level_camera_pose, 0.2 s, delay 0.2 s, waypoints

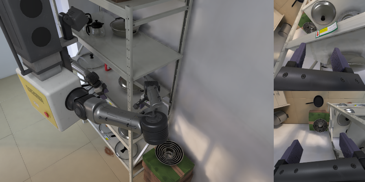R 83 846 795, 0 100 0, -76 0 65, 94. L -229 1027 1124, 44 90 -1, 3 0 100, 64. Base. Camera 1484, 1 66 75, 100 -1 0
R521711449500600500424500565094 L443757531544590499503500600064 B500500500

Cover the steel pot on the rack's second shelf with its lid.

L433761521533594495515500599064
